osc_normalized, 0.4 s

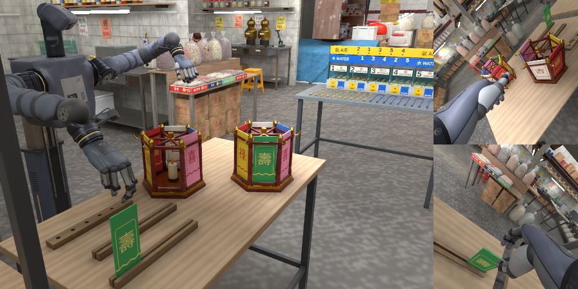R 700 -514 247, 6 -1 -100, 98 -21 6, 30, tips 15 24 124, 24 69 125, 6 69 125, -10 41 66, -21 40 59. L 456 333 351, 0 0 -100, -86 51 0, 0, tips 64 -96 80, 22 -63 93, 5 -64 98, -12 -60 93, -30 -54 80. Base. Camera 1205 -1152 652, -34 87 -34, 93 36 -1

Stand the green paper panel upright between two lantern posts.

[0.002, -0.009, -0.095, 0.000, 0.000, 0.000, 0.38, 0.000, 0.000, 0.000, 0.000, 0.000, 0.000, 0.000, 0.000, 0.000, 0.000, 0.000, 0.000, 0.000, 0.000, 0.000, 0.000, 0.000, 0.000, 0.000, 0.000, 0.000, 1.00, 0.000, 0.000, 0.000, 0.000, 0.000, 0.000, 0.000, 0.000, 0.000, 0.000, 0.000, 0.000, 0.000, 0.000, 0.000, 0.000, 0.000, 0.000]
